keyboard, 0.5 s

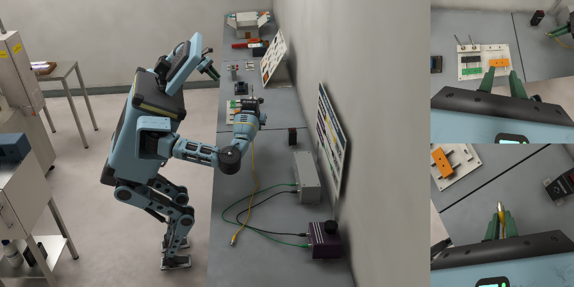R 127 1051 1642, 18 86 47, 94 0 -35, 13. L -69 909 1974, 64 74 -23, -35 0 -94, 32. Base. Camera 1163, -5 57 82, 100 9 0

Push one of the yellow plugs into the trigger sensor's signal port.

R> x13 B 5 57 0.0
